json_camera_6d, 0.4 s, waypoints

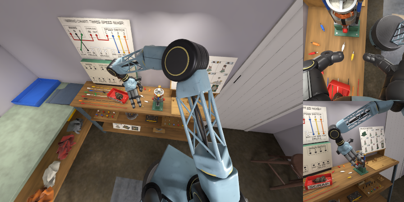R -87 -55 820, 50 55 67, -11 81 -58, 45, tips 0 -35 158, 30 124 157, 0 33 160, -30 123 158. Camera 807, 0 -58 -81
{"arm": {"position": [-0.087, -0.055, 0.820], "rotation": [0.859, -0.214, -0.465, -0.113, 0.806, -0.580], "gripper": 0.045, "thumb": [0.000, -0.035, 0.158], "index": [0.030, 0.124, 0.157], "middle": [0.000, 0.033, 0.160], "ring": [-0.030, 0.123, 0.158]}}

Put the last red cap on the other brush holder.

{"arm": {"position": [-0.093, -0.059, 0.811], "rotation": [0.867, -0.198, -0.458, -0.122, 0.805, -0.581], "gripper": 0.045, "thumb": [0.000, -0.035, 0.158], "index": [0.030, 0.124, 0.157], "middle": [0.000, 0.033, 0.160], "ring": [-0.030, 0.125, 0.156]}}
